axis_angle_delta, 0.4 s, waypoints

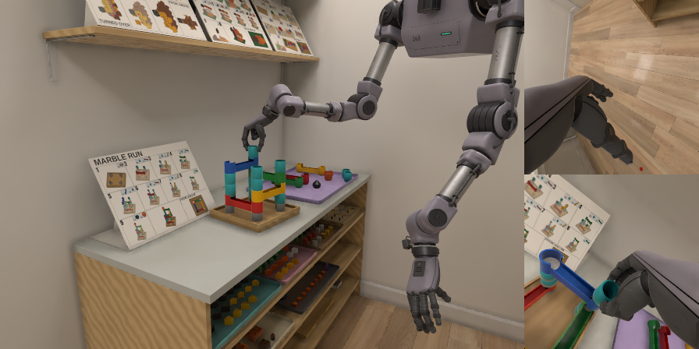R 557 -352 983, 4 3 -100, 61 -79 0, 32, tips 15 23 124, 23 71 125, 5 69 125, -12 43 56, -28 40 51. L 323 352 662, -40 37 -84, -91 -28 31, 96, tips 15 12 123, 26 -105 124, 5 -106 125, -16 -106 122, -40 -102 103. Base. Camera 1020 961 1224, -34 -91 -24, -94 35 0

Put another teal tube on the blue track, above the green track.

right position: 0.0 0.0 -0.2; gripper: 3.4; thumb: 0.0 -0.1 0.0; index: 0.0 0.1 0.0; middle: 0.0 0.1 0.0; ring: 0.0 0.0 0.0; little: 0.0 -0.1 0.1
left position: 0.0 0.0 0.0
base: 0.0 0.0 0.0
